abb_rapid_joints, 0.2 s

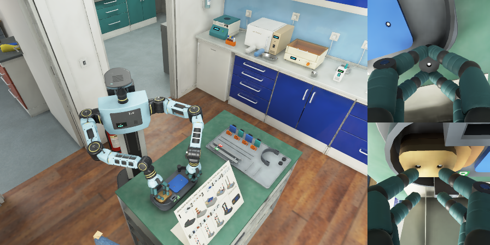R joints 81 -2 -83 60 -121 60 125, 625 122 80, 50 31 -81, -52 85 0, 24, tips 19 -20 131, 19 20 131, -19 20 131, -19 -20 131. L joints 101 50 -106 76 -81 85 128, 555 327 80, 0 0 -100, -23 97 0, 0, tips 19 5 131, 19 -7 131, -19 -6 130, -19 7 130. Torso joints 688. Base. Camera 1374 34 1314, -71 20 -67, 28 96 -1
T_ROB_R: MoveAbsJ [80.8,-1.9,-83.1,59.7,-121.2,60.5,124.5], vmax, fine, tool0;
T_ROB_R: g_MoveTo 23.6;
T_ROB_R: Set_thumb [18.5,-19.8,131.2];
T_ROB_R: Set_index [18.6,20.0,131.0];
T_ROB_R: Set_middle [-18.6,19.8,131.2];
T_ROB_R: Set_ring [-18.6,-19.8,131.2];
T_ROB_L: MoveAbsJ [101.0,49.5,-105.8,75.6,-81.2,84.5,128.0], vmax, fine, tool0;
T_ROB_L: g_MoveTo 0.0;
T_ROB_L: Set_thumb [19.3,5.3,130.5];
T_ROB_L: Set_index [18.6,-7.0,130.6];
T_ROB_L: Set_middle [-18.6,-6.0,130.2];
T_ROB_L: Set_ring [-18.6,6.5,130.0];
Set_torso [687.7];
Set_base [0.0,0.0,0.0];

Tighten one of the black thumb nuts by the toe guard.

T_ROB_R: MoveAbsJ [80.4,-2.1,-83.3,59.0,-121.2,59.9,124.1], vmax, fine, tool0;
T_ROB_R: g_MoveTo 24.3;
T_ROB_R: Set_thumb [18.7,-21.5,132.2];
T_ROB_R: Set_index [18.6,18.7,131.0];
T_ROB_R: Set_middle [-18.6,20.1,131.3];
T_ROB_R: Set_ring [-18.6,-20.1,131.3];
T_ROB_L: MoveAbsJ [101.2,49.2,-106.4,74.8,-80.8,84.3,89.0], vmax, fine, tool0;
T_ROB_L: g_MoveTo 0.3;
T_ROB_L: Set_thumb [18.3,-4.7,125.5];
T_ROB_L: Set_index [18.6,8.0,122.6];
T_ROB_L: Set_middle [-18.6,8.0,123.2];
T_ROB_L: Set_ring [-18.6,-7.5,123.0];
Set_base [-0.1,0.0,0.0];
